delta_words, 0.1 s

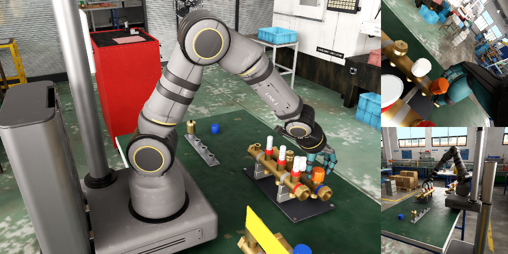R 334 521 710, -1 100 -1, 91 1 41, 44, tips 13 11 104, 20 68 105, 6 67 105. Base. Camera 620, -2 46 89, 100 4 0

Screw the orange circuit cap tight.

R right 1 up 2 away 2 ccw 16t500500500i500500500 B500500500
